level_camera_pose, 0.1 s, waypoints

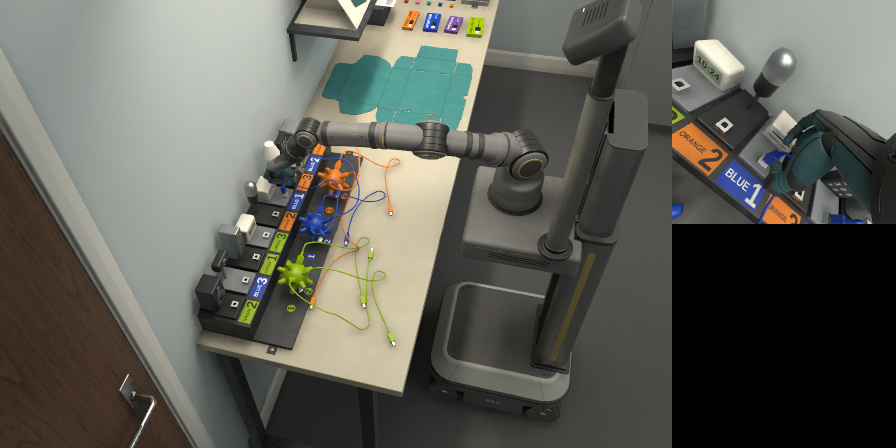R -244 1362 1288, 6 100 -7, -96 7 27, 17, tips 14 17 91, 14 57 92, 5 36 63. Base. Camera 1491, -5 77 64, 100 7 0
R439841572506600493404507527017t500500500i500500500m500500500 B500500500

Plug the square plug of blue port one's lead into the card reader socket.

R439842573506600494404507527016m500501500 B500499500
